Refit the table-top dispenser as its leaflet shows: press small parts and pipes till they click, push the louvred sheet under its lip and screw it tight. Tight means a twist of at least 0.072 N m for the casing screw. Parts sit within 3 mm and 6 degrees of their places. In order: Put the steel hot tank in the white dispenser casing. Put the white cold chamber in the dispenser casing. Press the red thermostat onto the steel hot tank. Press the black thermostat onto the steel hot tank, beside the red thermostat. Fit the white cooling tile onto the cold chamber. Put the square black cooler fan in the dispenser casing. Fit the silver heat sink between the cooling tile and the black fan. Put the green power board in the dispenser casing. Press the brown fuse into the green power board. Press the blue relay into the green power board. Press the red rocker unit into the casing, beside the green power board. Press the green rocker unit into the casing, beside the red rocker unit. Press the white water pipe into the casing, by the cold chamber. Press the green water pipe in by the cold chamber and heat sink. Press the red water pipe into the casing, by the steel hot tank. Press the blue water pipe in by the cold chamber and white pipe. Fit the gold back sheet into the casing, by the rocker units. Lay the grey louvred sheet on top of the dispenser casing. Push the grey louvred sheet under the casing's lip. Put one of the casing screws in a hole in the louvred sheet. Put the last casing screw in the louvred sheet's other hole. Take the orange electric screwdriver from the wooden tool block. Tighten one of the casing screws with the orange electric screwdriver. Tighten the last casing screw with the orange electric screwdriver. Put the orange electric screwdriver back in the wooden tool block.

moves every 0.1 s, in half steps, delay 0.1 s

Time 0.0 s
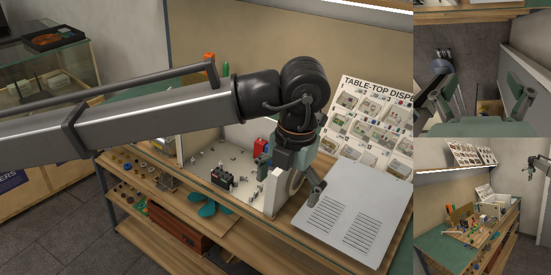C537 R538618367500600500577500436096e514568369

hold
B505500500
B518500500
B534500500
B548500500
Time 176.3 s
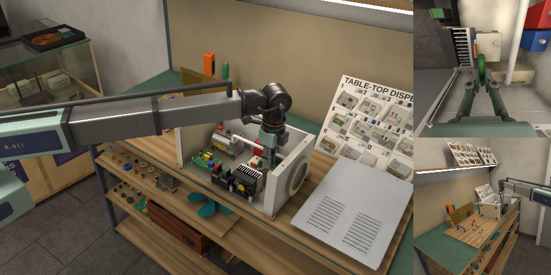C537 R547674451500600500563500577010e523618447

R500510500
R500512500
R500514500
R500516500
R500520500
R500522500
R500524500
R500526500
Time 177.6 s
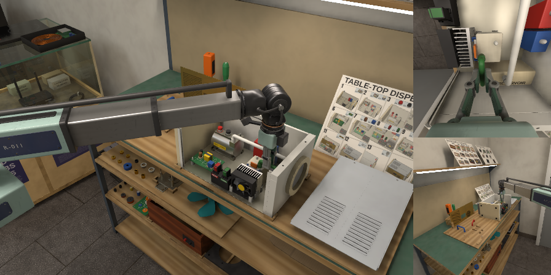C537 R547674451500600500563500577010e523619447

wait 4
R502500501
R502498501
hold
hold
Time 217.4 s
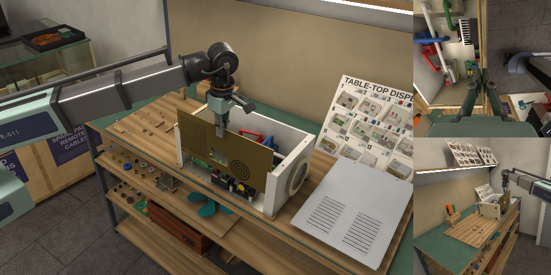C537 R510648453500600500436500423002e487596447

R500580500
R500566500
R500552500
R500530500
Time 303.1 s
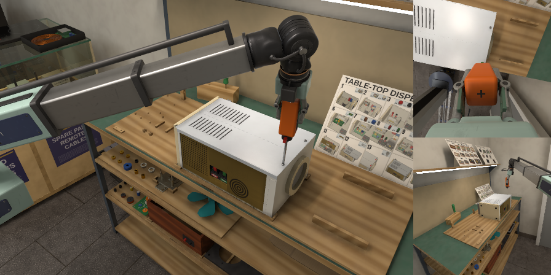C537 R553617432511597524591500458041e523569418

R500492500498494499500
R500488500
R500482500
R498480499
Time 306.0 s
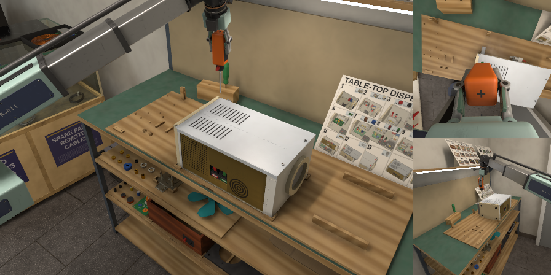C537 R508607524511597523591500458041e482560499

R421526641
R418536638501502498500
R416550629
R415562624
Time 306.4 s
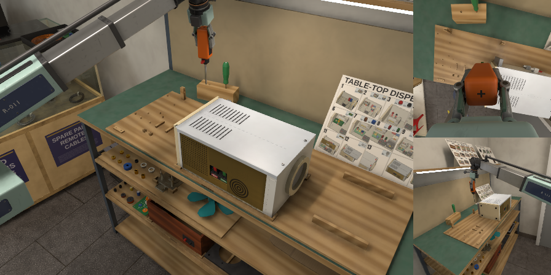C537 R497611544511597523590500457041e473563514

R416576615
R422588612
R434590615502502501500
R455588623
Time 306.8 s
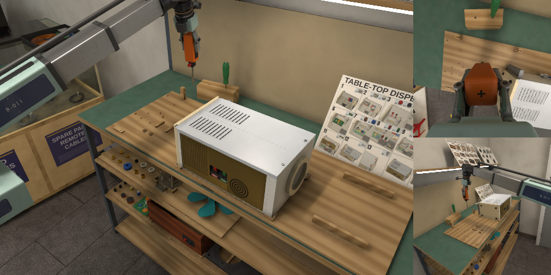C537 R483626565512597523590500456041e459577535

R489572634
R522556640
R555536639
R580520633500500500500
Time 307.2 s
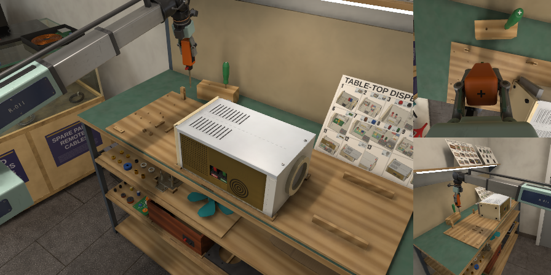C537 R482636585512597523590500456041e458585550

R587514622
R584512608500502500500
R571518588
R556522569
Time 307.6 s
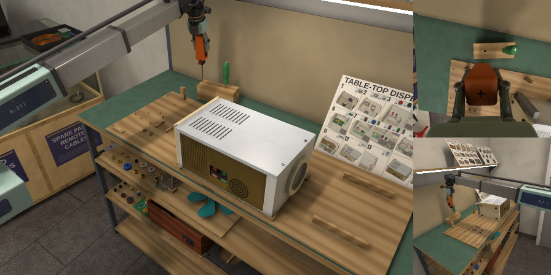C537 R497639606511597523589500455041e474588574

R537528544
R520526524
R508518510
hold
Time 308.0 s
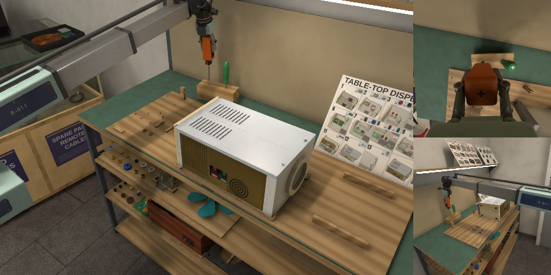C537 R502644612512597523589500455041e479591580

hold
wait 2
R501504498497500501500
R501510498496500502500
R503516499
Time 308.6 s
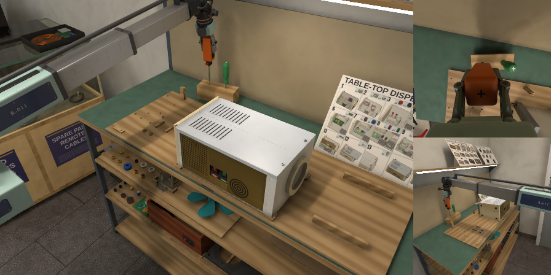C537 R502645612512597523589500455041e480593580

R501518498
R501518498
R498518499
R500522500
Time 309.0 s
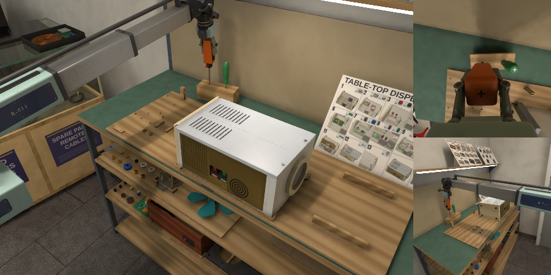C537 R502648612511597522589500455041e480596581

R498528499
R498536499
R498540499
R498544499
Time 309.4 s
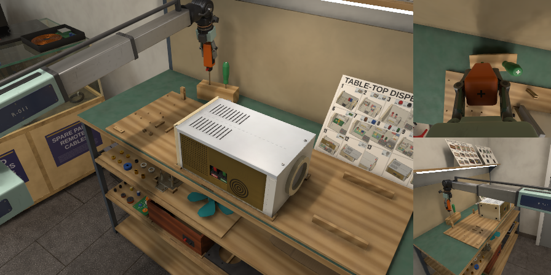C537 R502653612511597522589500455041e480601580

R499544497
R501540498
R501532498
R499524497
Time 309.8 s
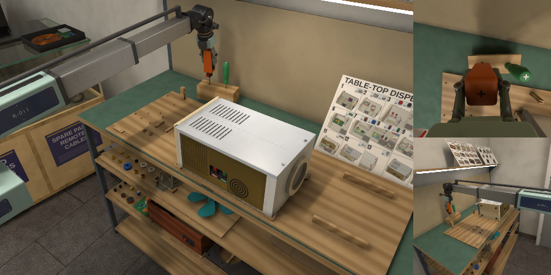C537 R502660612511597522589500455041e480607580

R498518499
R498510499
hold
hold
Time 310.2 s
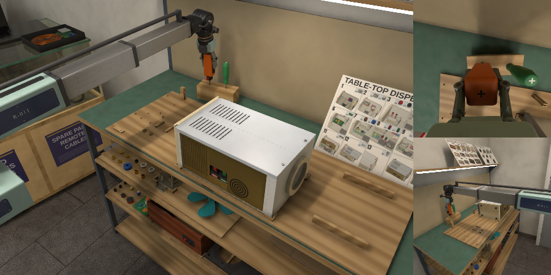C537 R502663612511597522589500455041e480610580

hold
R500500500499500502525
hold
R500500500
R500500500
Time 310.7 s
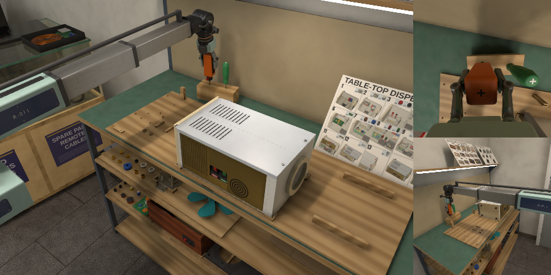C537 R502663612511597522589501455061e480610581

R496498491
R490494478
R481490458
R471486440
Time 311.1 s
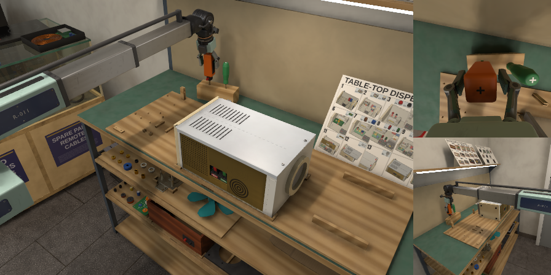C537 R502663611510597522589501455066e480609580

R461482422
R454476406
R449472396
R449468392
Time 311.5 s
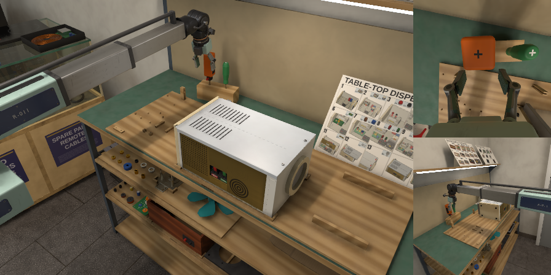C537 R496660598510597522589501455066e472606565

R450468397
R455468405
R460474419
R468478434
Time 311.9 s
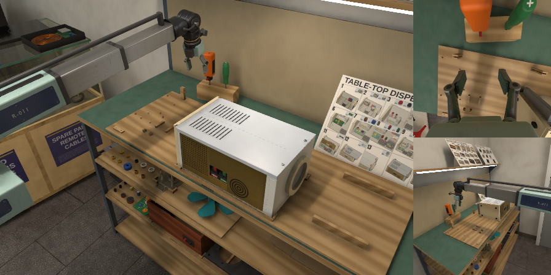C537 R488655581510597522589501455066e464602549

R479484454
R488490474
hold
hold
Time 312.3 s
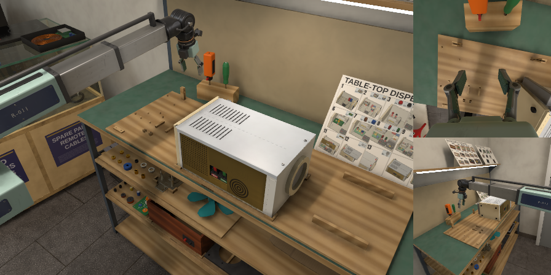C537 R484652574510597522589501455066e461600543

hold
hold
hold
hold
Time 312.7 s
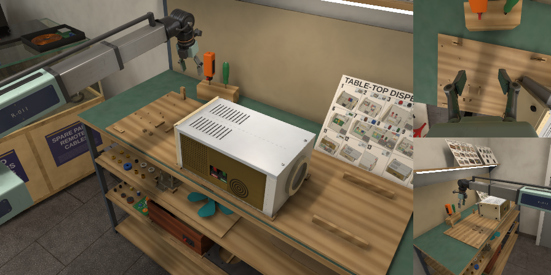C537 R484652574510597522589501455066e461600543

hold
hold
hold
hold
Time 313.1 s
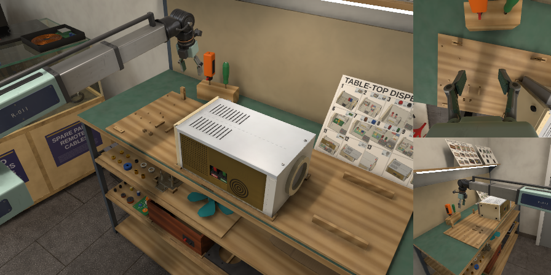C537 R484652574510597522589501455066e461600543

done
